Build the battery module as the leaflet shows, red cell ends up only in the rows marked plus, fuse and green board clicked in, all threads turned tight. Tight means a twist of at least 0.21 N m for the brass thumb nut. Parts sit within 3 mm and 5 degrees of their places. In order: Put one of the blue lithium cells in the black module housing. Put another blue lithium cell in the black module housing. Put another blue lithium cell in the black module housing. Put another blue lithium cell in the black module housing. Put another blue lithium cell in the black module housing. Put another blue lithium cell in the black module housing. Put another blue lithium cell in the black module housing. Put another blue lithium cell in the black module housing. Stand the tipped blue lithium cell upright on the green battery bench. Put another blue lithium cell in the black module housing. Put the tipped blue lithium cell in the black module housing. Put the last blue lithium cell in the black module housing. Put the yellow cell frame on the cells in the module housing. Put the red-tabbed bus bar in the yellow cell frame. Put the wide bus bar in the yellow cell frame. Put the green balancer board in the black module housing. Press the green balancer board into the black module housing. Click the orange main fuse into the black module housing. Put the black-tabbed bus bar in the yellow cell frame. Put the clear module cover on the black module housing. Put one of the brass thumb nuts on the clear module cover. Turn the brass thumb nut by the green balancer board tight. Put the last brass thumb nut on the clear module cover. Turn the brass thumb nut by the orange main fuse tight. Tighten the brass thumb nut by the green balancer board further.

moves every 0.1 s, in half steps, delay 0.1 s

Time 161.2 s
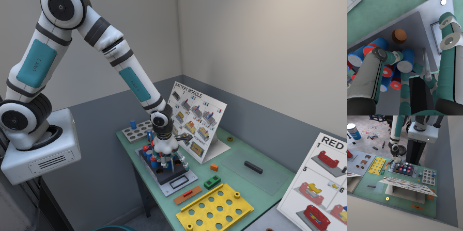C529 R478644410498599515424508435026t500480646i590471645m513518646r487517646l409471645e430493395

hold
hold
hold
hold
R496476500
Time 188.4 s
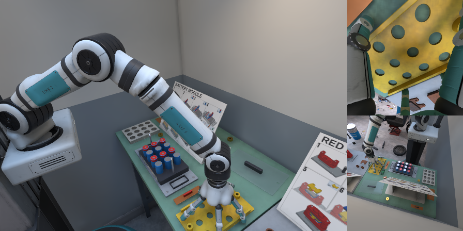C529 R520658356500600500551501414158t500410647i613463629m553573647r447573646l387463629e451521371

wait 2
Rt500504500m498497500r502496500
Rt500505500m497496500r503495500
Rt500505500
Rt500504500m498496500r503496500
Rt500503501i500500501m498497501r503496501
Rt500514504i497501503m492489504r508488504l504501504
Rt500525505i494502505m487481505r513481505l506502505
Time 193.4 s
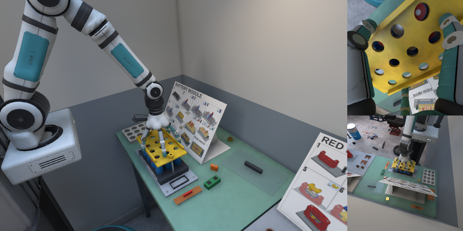C529 R471630426500600499586501551148t500416647i589471645m548566648r452566647l411471645e416485404

R500508498
R498508498
R498508498
R498508498
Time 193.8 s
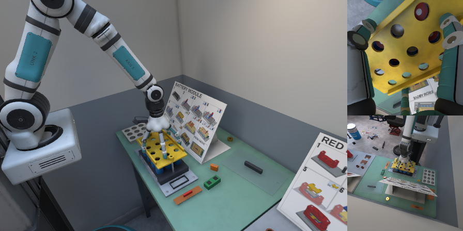C529 R471633426500600499586501551148t500416647i589471645m548566648r452565647l411471645e418486405

R498508498m493478503r507477503
R498508498
R498508498
R500508498
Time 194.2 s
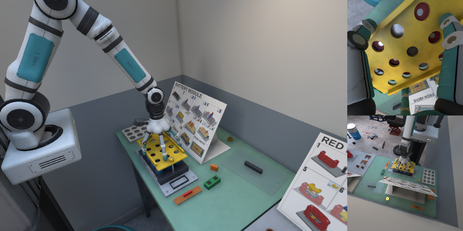C529 R471635426500600499586501551148t500416647i589471645m548566648r452565647l411471645e419487406

R500508498
R498508498
R498508498t500530503r506476502
hold
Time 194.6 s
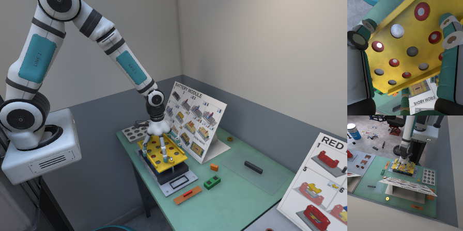C529 R471638426500600500586500551149t500416647i589471645m548566648r452565647l411471645e421488406

hold
Rt500521504m494485503r506485503
R500496498t500506501m499495501r501495501
Rt500499500m501500500r499500500
R498494498m501501500r499501500
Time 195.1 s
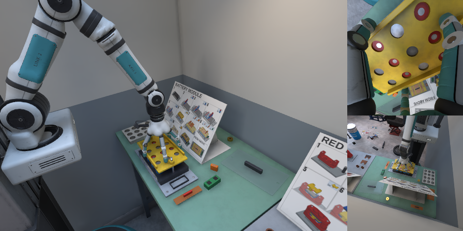C529 R471637426500600500586500551150t500414646i589471645m548566648r452566647l411471645e421488406

R498488498
R498482498t500500501m501501500r499501500
R498478498500500498500t500498500i502499499m502503500r498503500l498500499
R498478498t500496500i510497495m503504500r496505500l490497495
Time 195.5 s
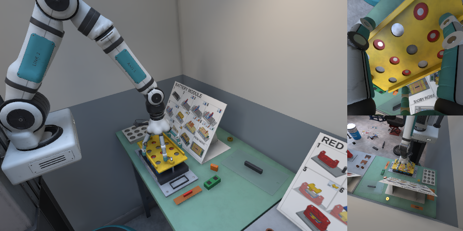C529 R471635426500600500586500551154t500413647i589471645m550568647r451568647l411471645e420487406

R500484498t500497500i513496493r497504500l487496492
Rt500499500i516495490m501502500l487496492
Ri514495490l488496491
Rl491497493
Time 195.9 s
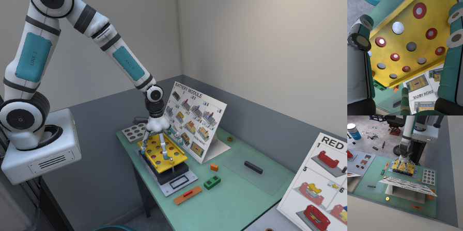C529 R471633426501600500586500551158t500410647i606466635m553572647r447573647l396466636e417486405

R499498494500498500500t500502500i507497494m499499500r501499500l491497493
R502492480500488500500t500505500m497496500r503496500
R506488464500478500500t500508500m495494499r505494500
R511486455502470498500t500510500m494492499r506492500
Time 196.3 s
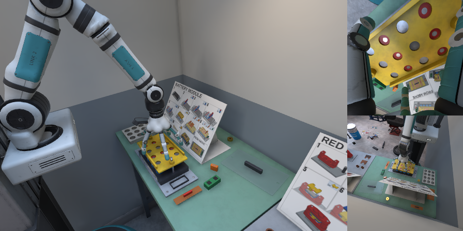C529 R472631422500600499581500558153t500415647i613463629m549568647r450568647l387463629e417485403

R513484453502468498500t500510500m494492499r506492499
R513484453500466498500t500508500m494492500r506492500
R511486455500466498500t500506500m494492500r506492500
R513488457500466498500t500505500m494491500r506491500
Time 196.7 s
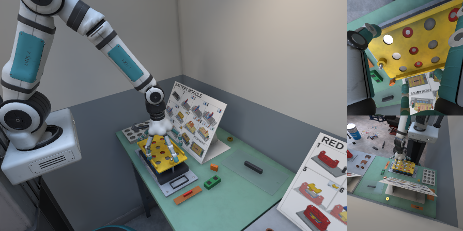C529 R474629414502600501566498575131t500426647i613463629m543559647r457559647l387463629e416484399

R513488457500466498500t500506500m494491500r506491500
R513490457500468496500t500507500m494491500r506491500
R513492457500468496500t500508500m493491500r507491500
R512496459498466498500t500508500m493490500r507491500
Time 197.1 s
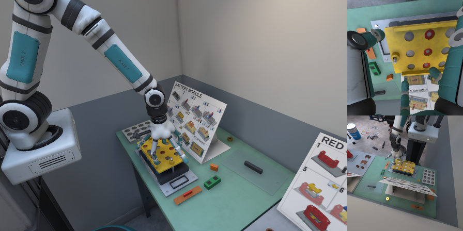C529 R477627405503600502546497589109t500434647i613463629m535549647r464549647l387463629e415483394

R512498461498466498500t500508500m493490500r507491500
R512502461500466498500t500508500m493490500r507491500
R514506461500466498500t500508500m493491500r507490500
R516512461498466496500t500509500m493491500r507490500
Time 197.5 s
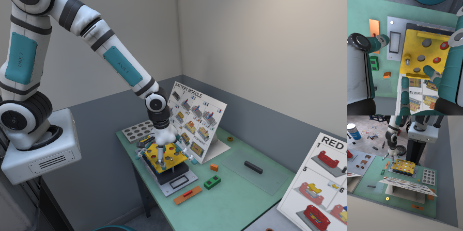C529 R480627396504600503521496598084t500444647i613463629m527537647r473538647l387463629e416483391

R516516463498468496500t500510500m493490500r507490500
R516522463498468498500t500511500m493490500r507490500
R520526466498466498500t500511500m493490500r507490500
R524530466500466496500t500511500m493490500r507490500
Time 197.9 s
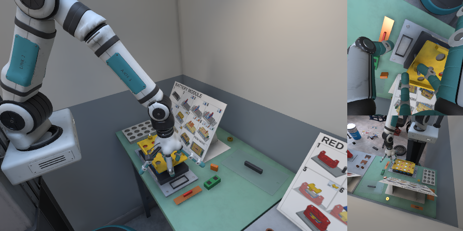C529 R485632388505600503493497600053t500458647i613463629m518525647r482525647l387463629e422487387

R525534468500468496500t500511500m497495500r504495500
R525538472498468496500t500511499m496495499r504495499
R525542474498468496500t500511499r503496499
R523544476498470496500t500511500
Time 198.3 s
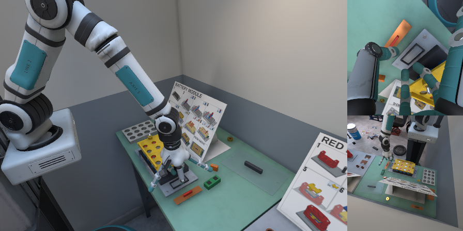C529 R491641382506600505468498595032t500472646i613463629m513518647r487518647l387463629e431493383

R523542476498472496500t500503498m497496498r503496498l501500501
R520538480499474494500t500512494i497501503m492489494r508489494l503501503
R514530485498480496500t500502500i500501500m500500501r500500501l501500500
R507516493498490498500t500506498i499501501m498497498r502497498l501500500
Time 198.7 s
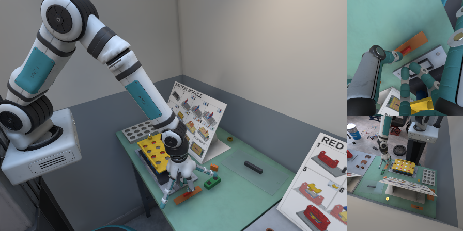C529 R495649378508600505452499588015t500482643i612463630m508512643r492511644l388464630e436499381

R500504498500496498500t500513493i498501502m494491494r506491494l502501502
Rt500498502i502499498m503504502r497504502l497499497
Rt500498502i502499498m501501501r499501501l496499497
Rt500490506i503499497m505508505r495509505
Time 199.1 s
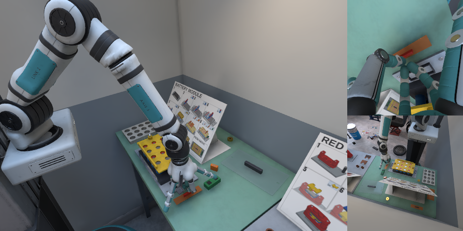C529 R496650377509599505449500586011t500486643i610464632m508510643r492510644l391465633e438501380

Rr497505502l497499497
Ri503499497
R498498502
hold
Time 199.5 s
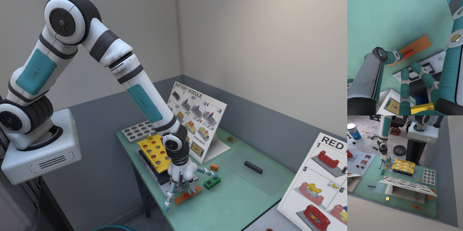C529 R496650377509599505449500586024t500479646i611464631m512516647r488516646l388464630e438501380

hold
hold
R498514500500502500500t500503500i501500499m497497500r502498500
R498528500500504500500t500505500m497496500r503496500
R500532500t500505500m496495500
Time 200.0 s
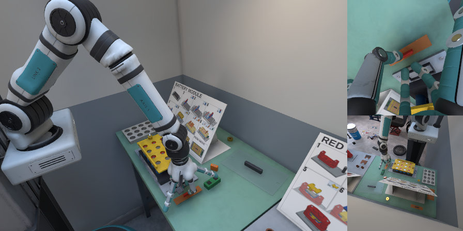C529 R496652378509599505450500587022t500481647i611464631m511515647r489516646l387464629e440503380

R500524500t500505500i502499498m496495500r503496500
R496512500t500505500m496495499r503496500
Rt500505500m496495499r503496500
Rt500505500m497495500r503496500
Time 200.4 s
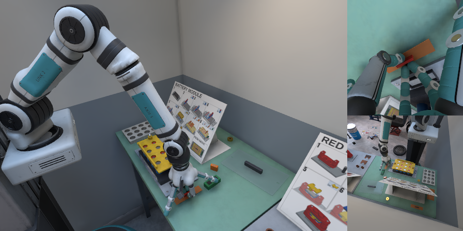C529 R496657378509599505451500587010t500486647i611464631m507510647r492512647l387464629e442505380

Rt500502500m496495502r503495500
Rt500500499m500500499r504495499
Rr506494501
Rt500507497m496495497r505495498
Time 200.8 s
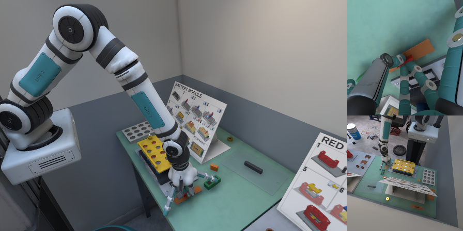C529 R496656378509599505451500587005t500487647i612464630m506507648r493508648l387464629e441505380

Rt500512494i498501502m492490495r507493493l505501504
R498502498t500518490i495502505m488486491r509489488l506502505
Ri492503507m488486490l506502505
R498500500t500517490i492502506m489486491l506502505
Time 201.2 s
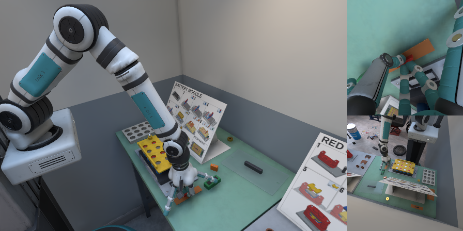C529 R496656378509599505451500587002t500489647i610464632m506506648r494506648l391464632e441505380

R498494500i493502505l506502505
R496476502i494502504l506502504
R493454507i494502504m489486490l506502504
R482432522i493502504m489485489l506502504
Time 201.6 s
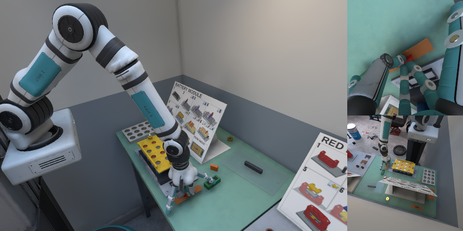C529 R496655378509599505451500587002t500489647i601467639m505506649r494506647l398467638e440504380

R474416538l507502504
R465412551i495501503l507502504
R460416556i495502502l506502503
R457426564l505502502
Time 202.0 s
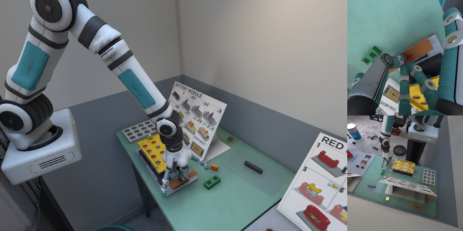C529 R490636387509599505451500587002t500489647i594469643m505506649r494506647l407469643e424488386

R457438570500498500500
R454460576i498501501l502501501
R452480579
R449496585
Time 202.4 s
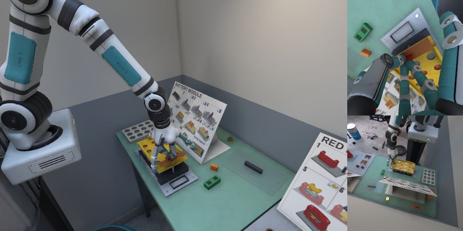C529 R482626400510599504450501587002t500489647i590471644m505506649r494506647l411471645e414482391

R447508589502498502500
R446516591m488484488
R447520589
R449522587
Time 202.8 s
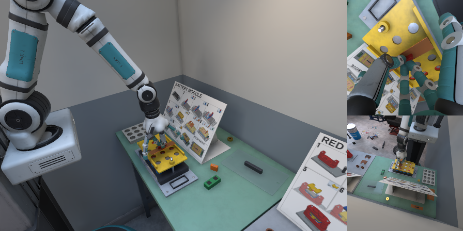C529 R471627420509600505450500586002t500489647i589471645m505506649r494506647l411471645e410481399

R451522581502498500500
R461518564t500515491
R471512545
R486506523
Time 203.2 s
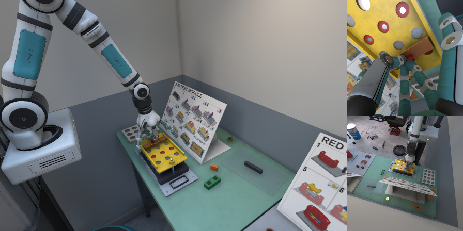C529 R461632437509600505449501586002t500489647i589471645m505506649r494506647l411471645e409482408

hold
hold
hold
R498498498m488483487
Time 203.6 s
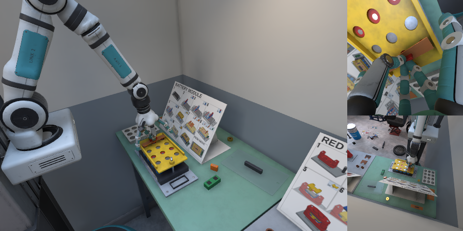C529 R460633440509599505449500586002t500489647i589471645m505505649r494506647l411471645e410483410

hold
R498498498504500502500
R500500496509502507500
R501500494513502509500
